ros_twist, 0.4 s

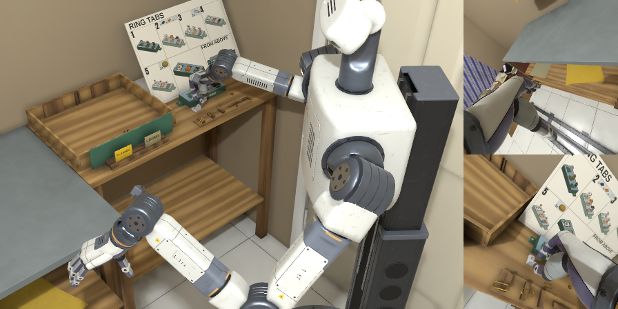R 384 -665 827, 4 -6 -100, 63 -77 7, 6, tips 15 32 124, 15 62 126, 7 44 74, -10 40 66, -21 39 60. L 602 167 911, 0 0 -100, -100 0 0, 96, tips 15 12 123, 21 -106 124, 4 -106 125, -13 -107 122, -28 -104 102. Camera 375 1083 1978, -5 -78 -62, -100 5 2

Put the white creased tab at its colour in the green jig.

right_twist: {linear: {x: 0.000, y: 0.000, z: -0.038}, angular: {x: 0.01, y: 0.01, z: 0.00}}
right_gripper: {position: 0.006}
right_thumb: {thumb_x: 0.000, thumb_y: 0.000, thumb_z: 0.000}
right_index: {index_x: 0.000, index_y: 0.000, index_z: 0.000}
right_middle: {middle_x: 0.000, middle_y: 0.000, middle_z: 0.000}
right_ring: {ring_x: 0.000, ring_y: 0.000, ring_z: 0.000}
right_little: {little_x: 0.000, little_y: 0.000, little_z: 0.000}
left_twist: {linear: {x: 0.000, y: 0.000, z: 0.000}, angular: {x: 0.00, y: 0.00, z: 0.00}}
left_gripper: {position: 0.096}
left_thumb: {thumb_x: 0.000, thumb_y: 0.000, thumb_z: 0.000}
left_index: {index_x: 0.000, index_y: 0.000, index_z: 0.000}
left_middle: {middle_x: 0.000, middle_y: 0.000, middle_z: 0.000}
left_ring: {ring_x: 0.000, ring_y: 0.000, ring_z: 0.000}
left_little: {little_x: 0.000, little_y: 0.000, little_z: 0.000}
